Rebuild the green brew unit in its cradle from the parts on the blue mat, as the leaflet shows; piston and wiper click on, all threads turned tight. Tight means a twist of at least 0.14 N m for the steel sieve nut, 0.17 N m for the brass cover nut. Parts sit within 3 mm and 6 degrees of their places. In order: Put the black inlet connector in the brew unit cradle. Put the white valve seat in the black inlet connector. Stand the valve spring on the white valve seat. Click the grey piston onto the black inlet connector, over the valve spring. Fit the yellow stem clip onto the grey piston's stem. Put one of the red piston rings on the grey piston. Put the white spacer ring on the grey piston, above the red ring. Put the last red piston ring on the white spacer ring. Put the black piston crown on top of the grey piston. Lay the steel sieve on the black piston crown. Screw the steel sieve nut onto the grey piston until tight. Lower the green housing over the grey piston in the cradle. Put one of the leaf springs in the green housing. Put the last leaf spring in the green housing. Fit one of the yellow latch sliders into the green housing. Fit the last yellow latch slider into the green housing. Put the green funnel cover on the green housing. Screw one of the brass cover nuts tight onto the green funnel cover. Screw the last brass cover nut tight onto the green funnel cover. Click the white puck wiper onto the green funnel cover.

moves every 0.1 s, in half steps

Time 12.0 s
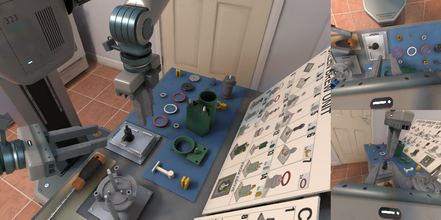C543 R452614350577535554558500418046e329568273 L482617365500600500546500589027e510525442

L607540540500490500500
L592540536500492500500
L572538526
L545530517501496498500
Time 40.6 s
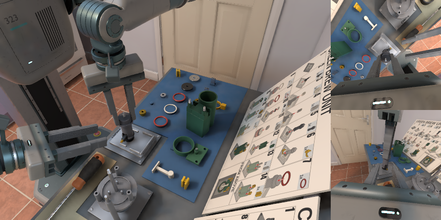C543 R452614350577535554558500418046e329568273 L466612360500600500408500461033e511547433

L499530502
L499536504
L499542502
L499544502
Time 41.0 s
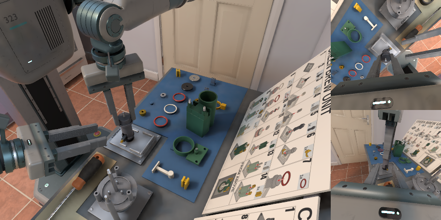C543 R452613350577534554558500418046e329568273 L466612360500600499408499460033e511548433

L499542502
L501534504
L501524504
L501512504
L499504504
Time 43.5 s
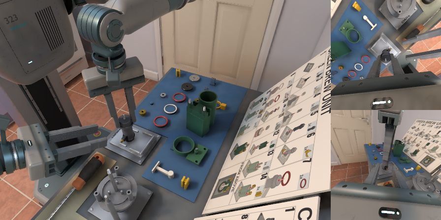C543 R452614350577535554558500418046e329568273 L466614360500600500408500460033e511548432

L499490504
L498486506
hold
hold
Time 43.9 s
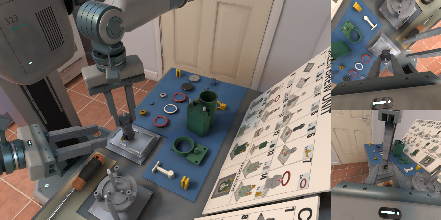C543 R452614349577535554558500418046e329568273 L466612360500600500408500461033e511547433

hold
hold
L499502502
L499506502
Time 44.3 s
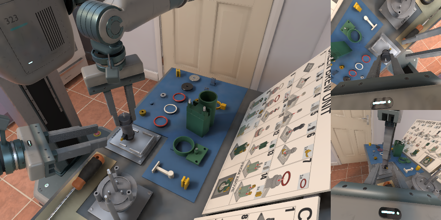C543 R452614349577535554558500418046e329568273 L467612360500600500408500461033e511547433

L499508504
L499504504500500500512
hold
hold
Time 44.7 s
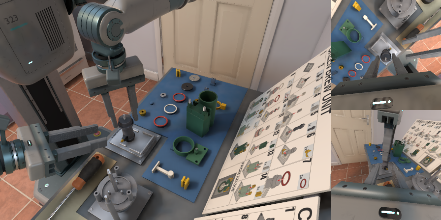C543 R452614350577535554558500418046e329568273 L466613360500600500408500461045e511547433

hold
L499496502
L499476502
L499450502
L507418506500498500500
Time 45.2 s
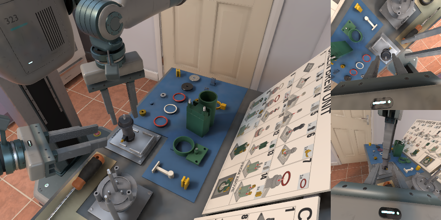C543 R452614349577535554558500418046e329568273 L467609360500600500408500461045e511546433

L522402512500494500479
L557422526500486500500
L591458538500478500500
L620492548500472500500
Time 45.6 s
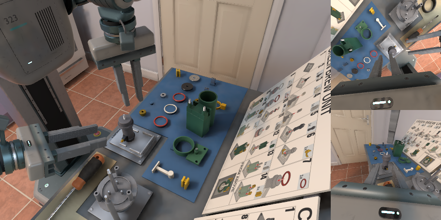C543 R452614349577534554558500418046e329568273 L474598363500600500411500455024e512539439

L629504550500470500500
L631508553500470500500
L629508552501470498500e526510578
L629508552501470498500e522508572
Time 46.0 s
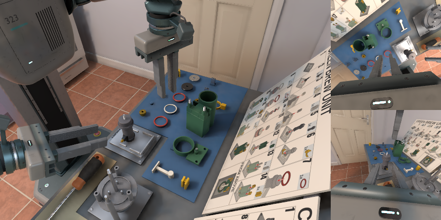C543 R452614350577535554558500418046e329568273 L498599372500600500421500438024e518541453

L629506552501470498500
L629506552500470500500
L631508551500470500500
L631508551501470498500
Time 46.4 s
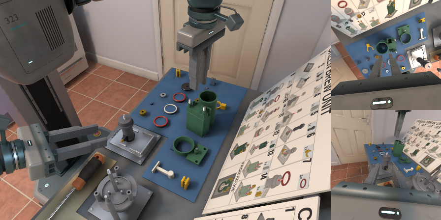C543 R452614350577535554558500418046e329568273 L517600380499600500431499427024e521543464

L629512550501470498500
L618530547499472498500
L604554543499476498500
L573586530499484498500
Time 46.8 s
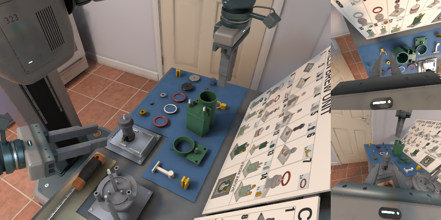C543 R452614350577535554558500418046e329568273 L537605387499600500444499417024e522547471

L543606518501490498500
L514604508
L503584503
L499550502
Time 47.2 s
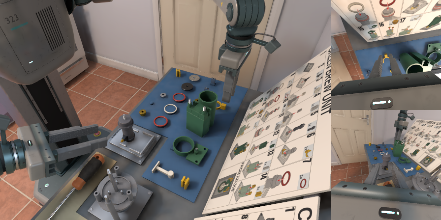C543 R452614350577535554558500418046e329568273 L543621389500600500448500415024e523556472

hold
hold
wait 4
L498498501
Le499494496
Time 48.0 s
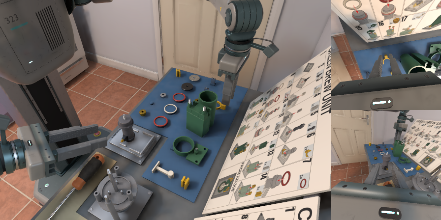C543 R452614350577535554558500418046e329568273 L543624389500600500448500415024e523557473

hold
hold
L499498502
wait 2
L499518504
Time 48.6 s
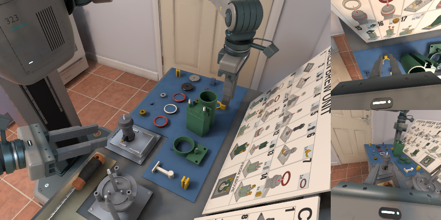C543 R452614350577535554558500418046e329568273 L543624389500600500448500415024e523556472

L499536504
L499546504
L499542502
L499526502
